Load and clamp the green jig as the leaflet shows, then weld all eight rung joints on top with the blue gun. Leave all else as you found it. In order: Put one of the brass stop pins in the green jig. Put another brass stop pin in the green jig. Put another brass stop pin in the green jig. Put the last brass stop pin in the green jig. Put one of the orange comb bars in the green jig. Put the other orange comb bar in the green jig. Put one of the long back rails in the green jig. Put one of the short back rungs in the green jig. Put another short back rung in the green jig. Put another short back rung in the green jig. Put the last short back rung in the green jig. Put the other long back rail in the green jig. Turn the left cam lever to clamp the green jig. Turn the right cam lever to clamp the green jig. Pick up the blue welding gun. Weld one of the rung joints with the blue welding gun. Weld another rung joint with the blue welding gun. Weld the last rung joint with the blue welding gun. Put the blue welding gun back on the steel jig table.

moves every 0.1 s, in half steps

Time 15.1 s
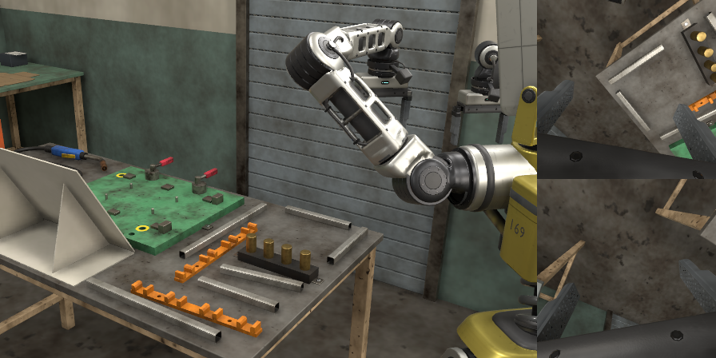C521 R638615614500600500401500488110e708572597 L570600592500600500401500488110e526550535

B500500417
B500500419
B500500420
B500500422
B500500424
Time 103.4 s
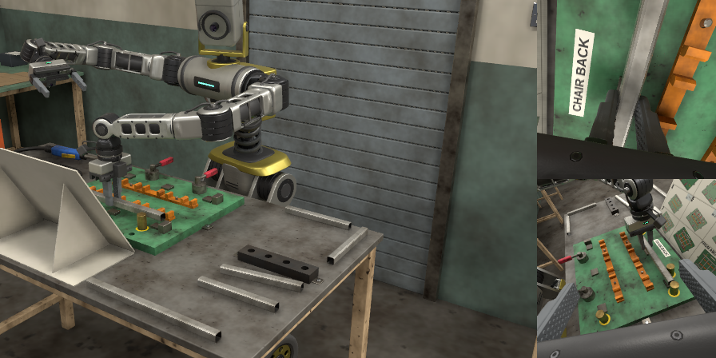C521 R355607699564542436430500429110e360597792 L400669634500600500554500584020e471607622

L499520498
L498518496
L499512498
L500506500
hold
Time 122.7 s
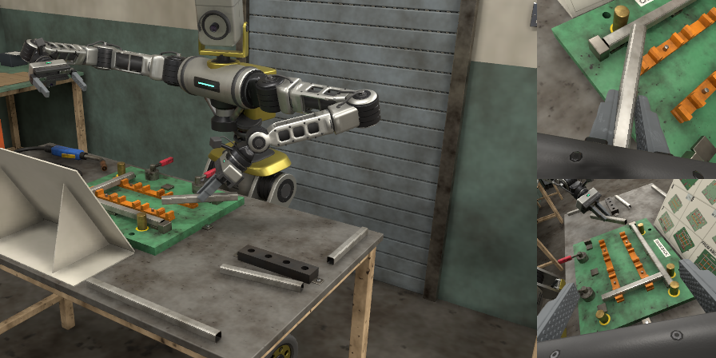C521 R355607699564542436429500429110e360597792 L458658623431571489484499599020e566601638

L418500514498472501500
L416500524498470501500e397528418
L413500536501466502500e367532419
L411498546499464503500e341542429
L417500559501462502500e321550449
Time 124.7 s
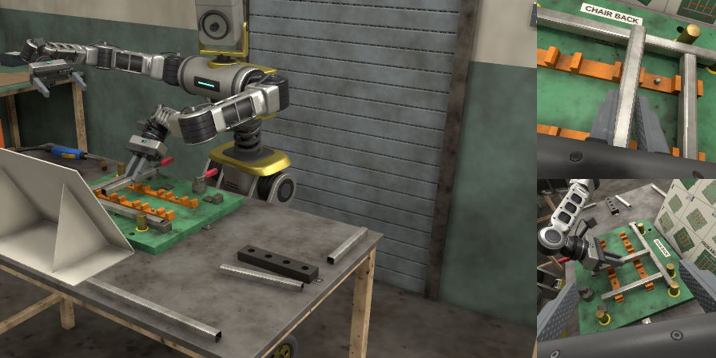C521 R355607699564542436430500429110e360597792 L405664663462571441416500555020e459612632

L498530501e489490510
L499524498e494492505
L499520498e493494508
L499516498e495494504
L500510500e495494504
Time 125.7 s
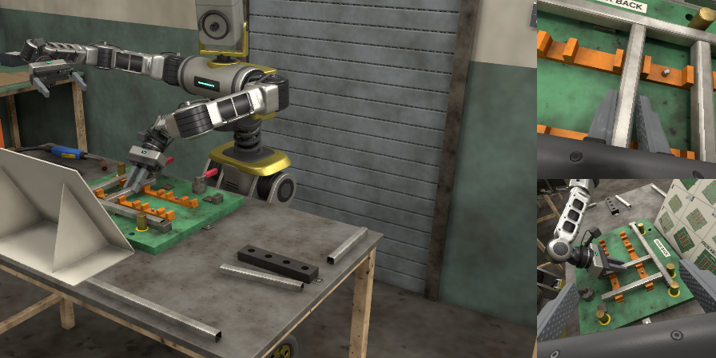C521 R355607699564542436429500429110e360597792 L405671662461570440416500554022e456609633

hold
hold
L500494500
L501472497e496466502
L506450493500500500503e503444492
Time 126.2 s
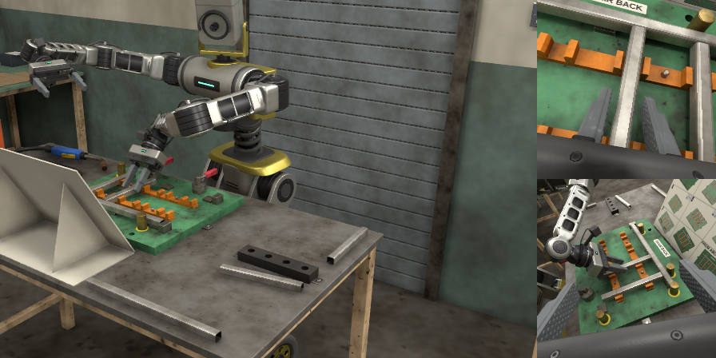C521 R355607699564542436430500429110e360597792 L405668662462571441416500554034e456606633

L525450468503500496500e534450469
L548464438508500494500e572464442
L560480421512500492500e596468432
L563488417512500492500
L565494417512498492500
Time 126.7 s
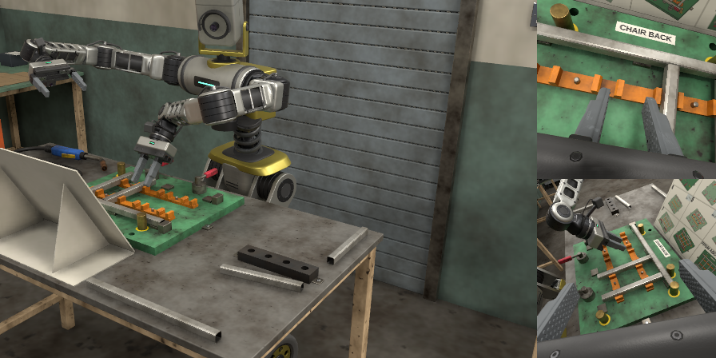C521 R355606699564542436430500429110e360597792 L416660648465576446416500555037e476596619

L565494417512498492500
L565494417512500492500
L565494418512500492500e627488484
L571492420510500493500e624488497
L576492427511500490500
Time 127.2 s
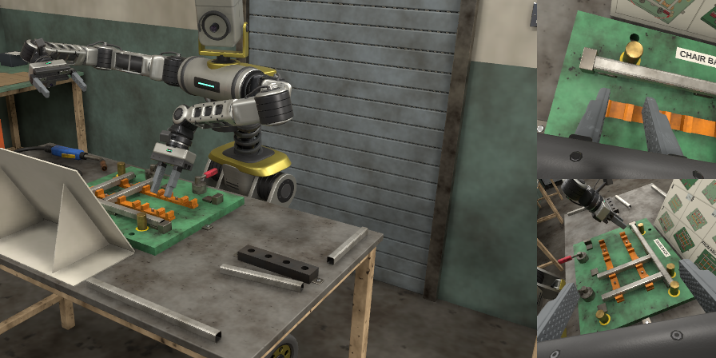C521 R355607699564542436429500429110e360597792 L436658624471585455416500554037e512593612

L584492434511500490500
L590494442512500492500
L593492449512500492500
L596492455512498492500
L599492462511498490500
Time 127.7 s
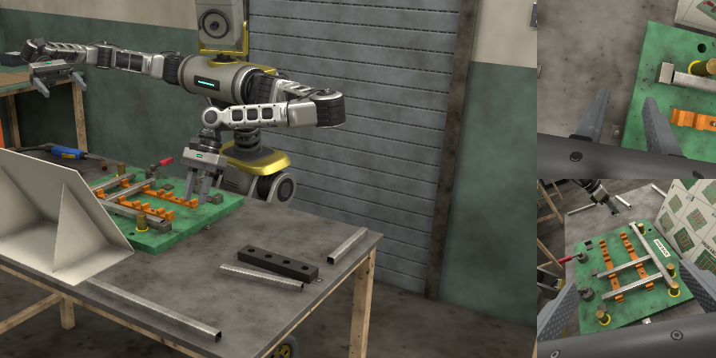C521 R355607699564542436430500429110e360597792 L461655608477591466416500554037e544597621

L602494467511500490500
L604492471512500492500
L605492475512500492500e570534564
L605492479511500490500e558536563
L606494481511500490500e549540561
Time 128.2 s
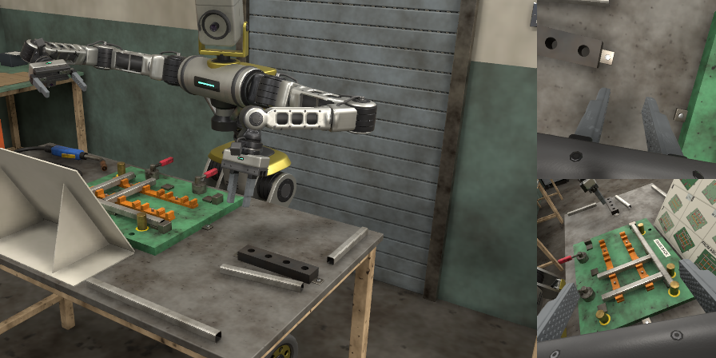C521 R355607699564542436429500429110e360597792 L487654601484595475416500554037e566606638

L606494485511500490500
L607494487512500492500
L608492489512500492500
L608492491511500490500
L608492494511500490500e515516537
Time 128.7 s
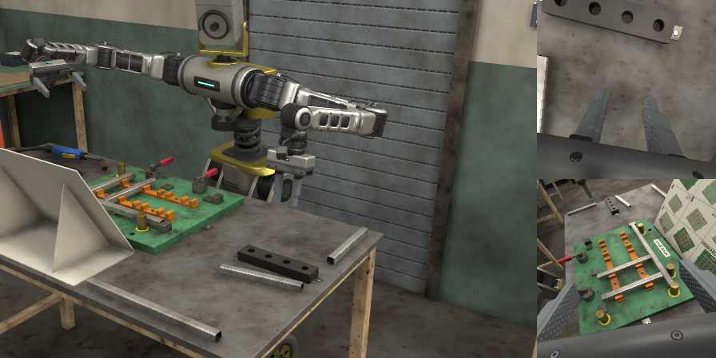C521 R355607699564542436430500429110e360597792 L519651598491599487416500554037e575613654

L608492495511500490500
L607492498509500491500e517488536
L603492498509500491500e516468530
L584494500508500494500e514466524
L566496500506500495500e509472520
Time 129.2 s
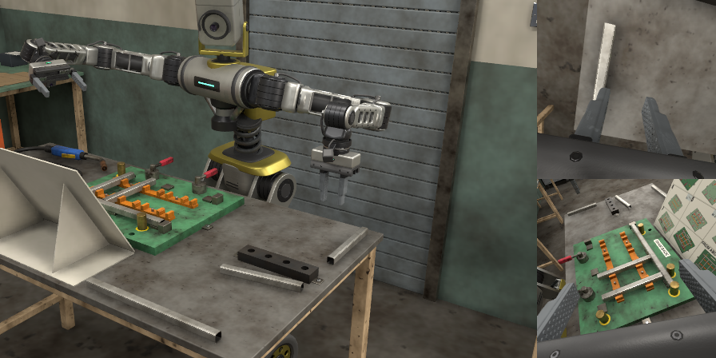C521 R355607699564542436429500429110e360597792 L547649597497600496416500555037e579610663

L557496500506500495500e505480511
L553496499505500496500e504480509
L531498501e503488505
L509498500
hold
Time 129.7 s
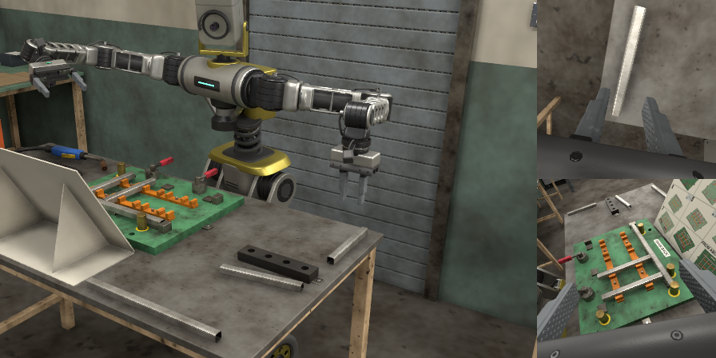C521 R355607699564542436429500429110e360597792 L557648598500600500416500555037e580606665

hold
L500500500
L500504500
L500522500
L500546500502498499500
L502570499
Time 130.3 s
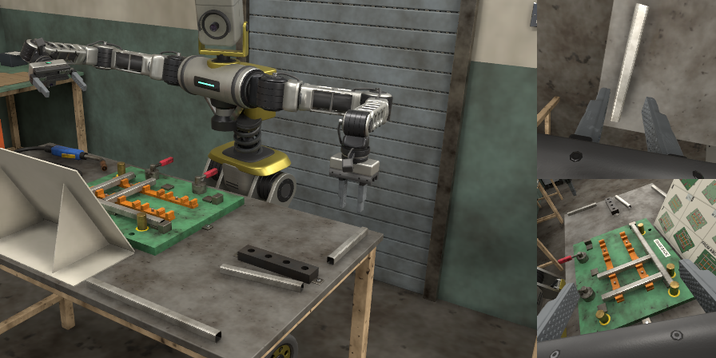C521 R355607699564542436430500429110e360597792 L557656597500600500416500554037e580606665

L502582499e501512506
L501578502
L501566502
L501558502
L500550500
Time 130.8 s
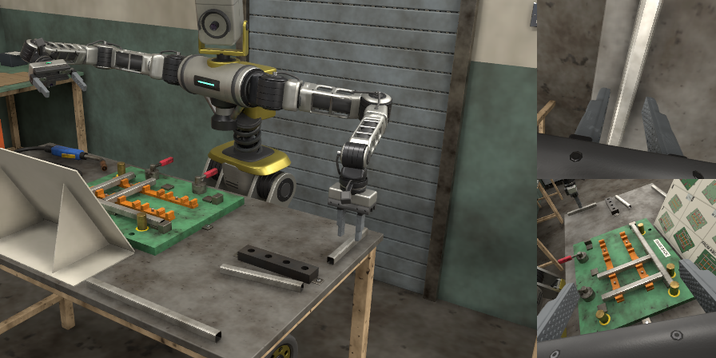C521 R355607699564542436430500429110e360597792 L557674598500600500416500554037e580607665

L500540500
L500528500e499508498
L500514500
L500504500
L500500500500500500463
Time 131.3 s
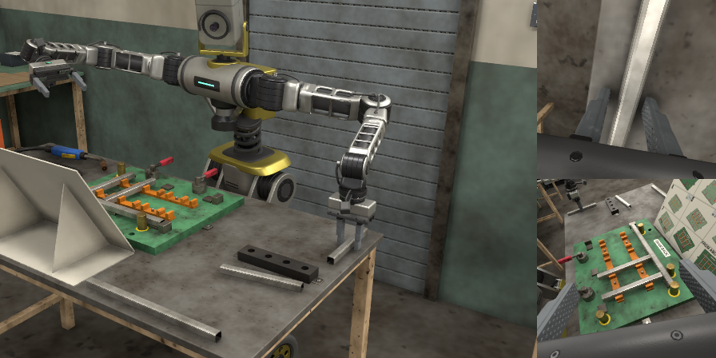C521 R355607699564542436429500429110e360597792 L557680598500600500416500554037e580608664

hold
hold
hold
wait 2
L500472500
L496444500
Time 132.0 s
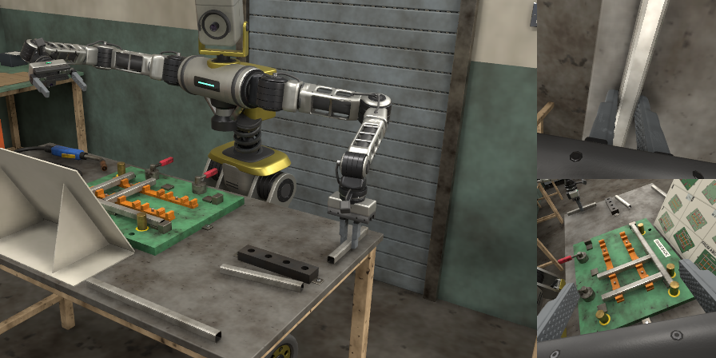C521 R355607699564542436430500429110e360597792 L558678598500600500416500554020e580608665

L474426501e501498502
L451426503
L423450505
L401480507
L392496506
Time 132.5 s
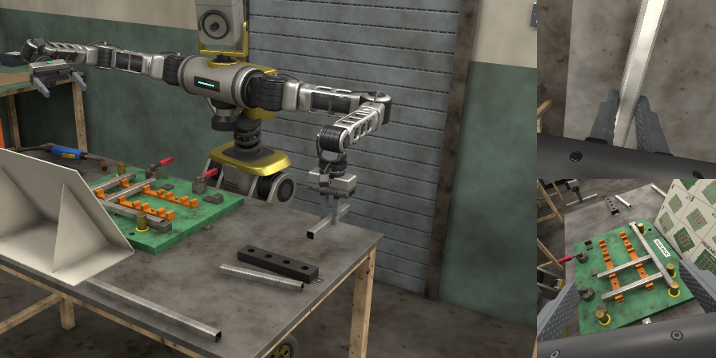C521 R355607699564542436430500429110e360597792 L541663599501600500416500554020e578606660

L392498506e476498445
L393498508e469500439
L392496509e466496437
L392496511
L393498513
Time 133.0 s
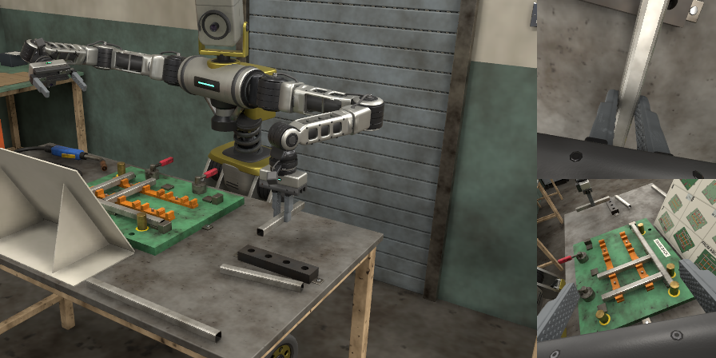C521 R355607699564542436430500429110e360597792 L515663601501600500416500554020e570605643

L393498517
L394498523
L396496529
L398496533
L401496538e424488447
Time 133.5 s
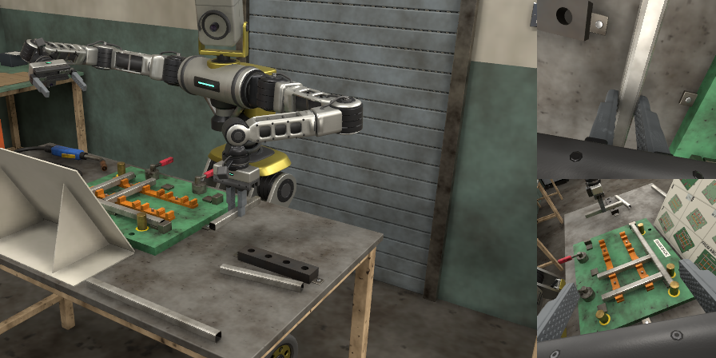C521 R355607699564542436430500429110e360597792 L483663608501600500416500554020e552602625

L401496544e418486452
L405498551e413488457
L409496556e412490464
L414496561e409492470
L415496564e403490477
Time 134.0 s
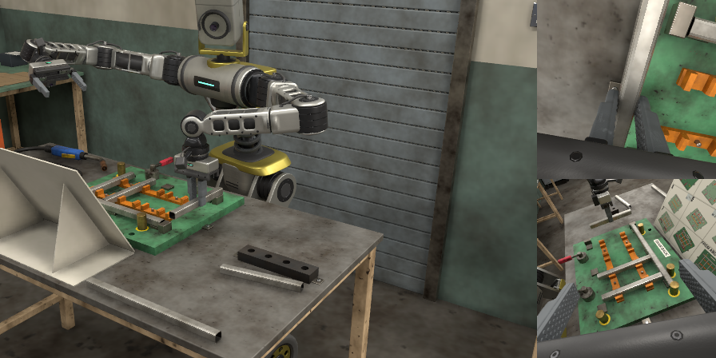C521 R355607699564542436430500429110e360597792 L459662620501600500416500554020e528599614

L418498570
L419496571
L419496571
L422498570
L431498564
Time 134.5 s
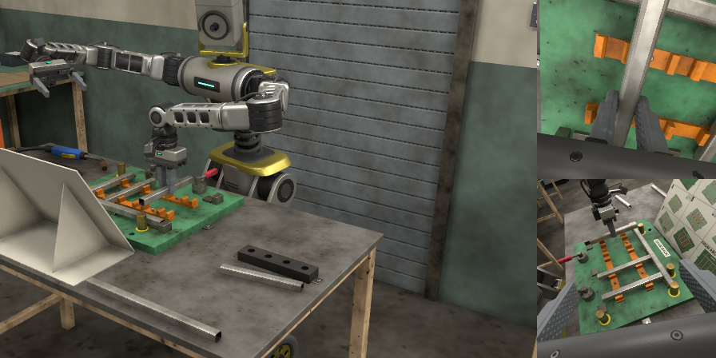C521 R355607699564542436430500429110e360597792 L436662640501600500416500554020e499598612

L440502555
L458510537
L477516522
L491512509
hold
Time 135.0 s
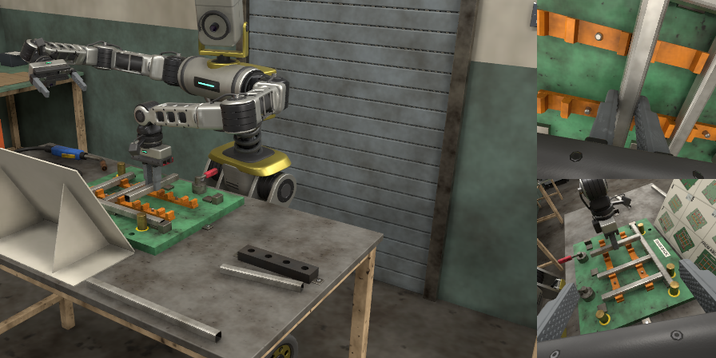C521 R355607699564542436430500429110e360597792 L424664651500600500416500554020e486600615

hold
L502498499
L502500499
L501514502
L501528502500502500500
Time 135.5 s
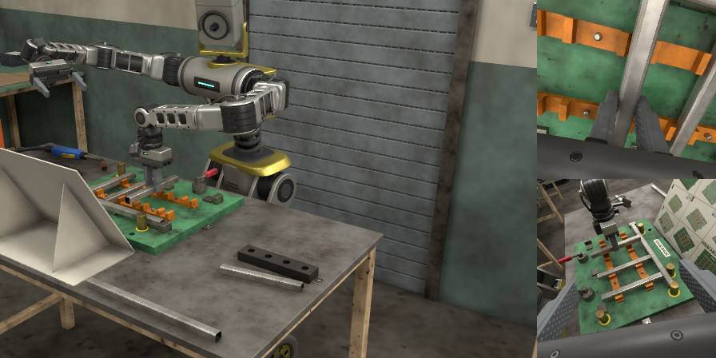C521 R355607699564542436430500429110e360597792 L425665651500600500416500554020e486600615

L501530502
L502524499
L499520498
L499516498
L501510497
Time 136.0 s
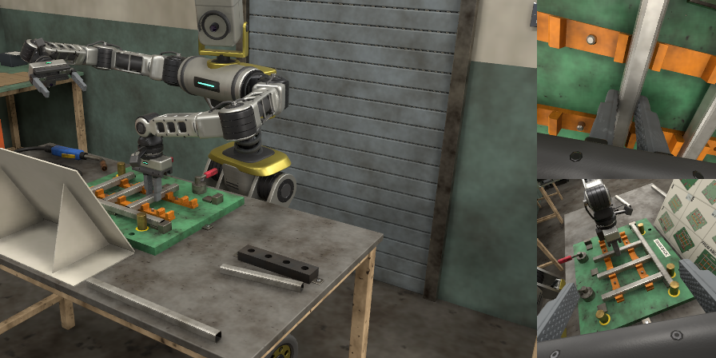C521 R355607699564542436430500429110e360597792 L424672651500600501416500554020e486604615

hold
hold
L502500499498500501514
hold
L500500500
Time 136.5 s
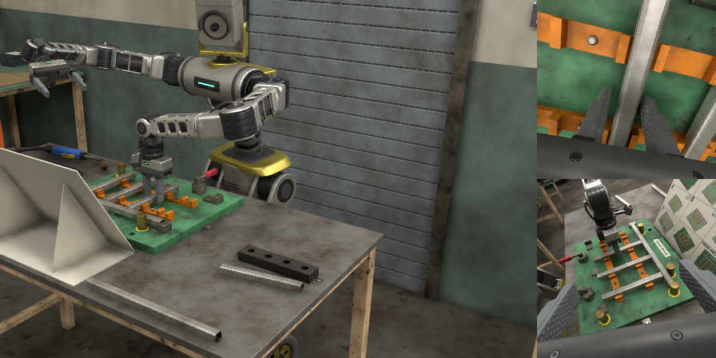C521 R355607699564542436430500429110e360597792 L425673651500600500416500554034e486604615

hold
L500496500
L500474500e499480498
L504452494500502500503
L524450471500512500500
L545458446500524500500
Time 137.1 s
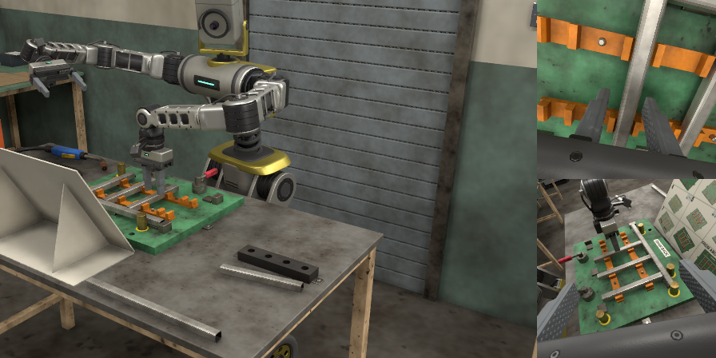C521 R355607699564542436430500429110e360596792 L427665648500600500418500557037e490599614

L557470429502530499500
L563484422501534497500
L564490421499534498500
L564488421500534500500
L564488421500534500500
